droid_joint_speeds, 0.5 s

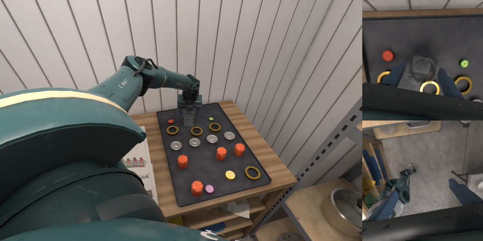R joints 77 140 -42 135 -54 108 -155, 113 -427 437, 0 0 -100, -34 -94 0, 110. L joints 78 50 -116 44 -81 49 46, 549 557 76, 17 20 -97, 75 -66 0, 70. Torso joints 499. Base. Head 50 42. Camera 83 64 634, 48 57 -67, 77 -64 0

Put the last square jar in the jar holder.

[0.00, 0.00, 0.00, 0.00, 0.00, 0.00, 0.00, 0.00, -0.11, -0.08, 0.04, -0.15, 0.06, -0.04, -0.07, 0.37, 0.000, 0.000, 0.000, 0.000, 0.00, 0.00]
